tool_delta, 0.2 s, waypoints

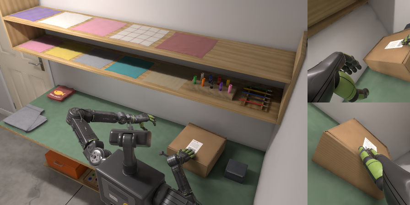R 186 1303 1155, 12 98 19, 56 -22 80, 30, tips 55 104 74, 27 143 97, 4 154 101, -18 145 98, -40 123 85. L -21 1162 1351, 46 87 17, -81 50 -31, 51, tips 15 -14 125, 21 -80 126, 4 -80 126, -12 -81 122, -28 -83 109. Base. Camera 1384, 0 58 82, 100 0 0

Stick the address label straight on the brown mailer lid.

R500497495503500500484t500500501i500499501m500490510r500500500 L500500500500500500501t500500500i500500500m500500500r500500500l500500500 B500500500
